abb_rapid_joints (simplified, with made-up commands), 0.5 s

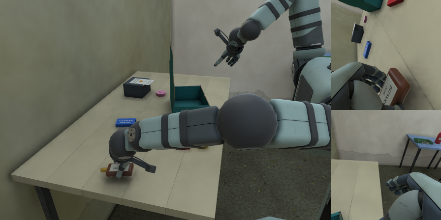R joints 170 14 24 134 75 -24 111, 385 -357 220, 55 -26 -80, -50 -86 -7, 81, tips 13 -10 103, 18 89 104, 3 90 105, -11 90 102. L joints 115 37 37 75 8 -31 -110, 634 220 35, 34 5 -94, -23 97 -3, 44, tips 13 -13 104, 18 -69 105, 4 -70 105, -11 -70 102. Torso joints 619. Base. Camera 338 725 525, 25 -85 -45, -96 -27 -2
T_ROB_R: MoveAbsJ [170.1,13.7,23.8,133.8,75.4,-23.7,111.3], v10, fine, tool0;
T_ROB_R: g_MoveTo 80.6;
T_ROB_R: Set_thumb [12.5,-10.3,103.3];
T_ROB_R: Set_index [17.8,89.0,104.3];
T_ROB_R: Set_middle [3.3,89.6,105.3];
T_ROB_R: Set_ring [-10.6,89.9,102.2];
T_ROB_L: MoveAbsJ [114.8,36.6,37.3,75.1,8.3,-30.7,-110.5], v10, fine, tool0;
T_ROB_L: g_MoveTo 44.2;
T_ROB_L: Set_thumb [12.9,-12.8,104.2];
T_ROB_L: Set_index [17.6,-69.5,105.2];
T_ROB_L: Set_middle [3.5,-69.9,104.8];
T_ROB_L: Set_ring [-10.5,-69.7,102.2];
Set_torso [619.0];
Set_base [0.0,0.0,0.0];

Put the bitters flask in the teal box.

T_ROB_R: MoveAbsJ [169.7,13.7,23.7,133.7,75.3,-23.5,111.4], v10, fine, tool0;
T_ROB_L: MoveAbsJ [132.3,47.1,35.3,97.5,17.8,-25.1,-110.7], v200, fine, tool0;
T_ROB_L: g_MoveTo 29.4;
T_ROB_L: Set_thumb [12.8,-29.3,101.1];
T_ROB_L: Set_index [17.4,-58.9,104.4];
T_ROB_L: Set_middle [3.6,-65.4,104.1];
T_ROB_L: Set_ring [-10.4,-68.4,102.1];
Set_torso [620.0];
Set_base [0.0,0.2,0.0];
